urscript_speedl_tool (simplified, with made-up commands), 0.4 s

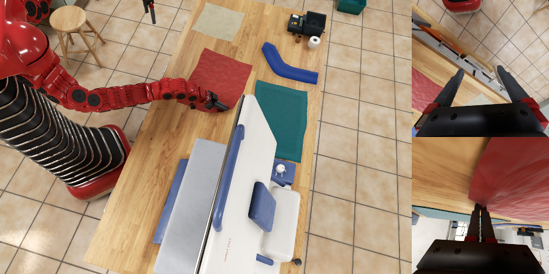R 134 1201 740, 71 70 7, -10 0 99, 3. L -260 1038 1197, 0 100 0, -49 0 87, 80. Camera 2096, 3 90 43, 100 -3 0

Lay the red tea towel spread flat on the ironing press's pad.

right: speedl(in_tool([-0.006, -0.038, -0.048, 0.00, 0.00, 0.00]), a=5)
right: rq_move(242)
left: speedl(in_tool([-0.001, 0.000, 0.001, 0.00, 0.00, 0.00]), a=5)
left: rq_move(0)
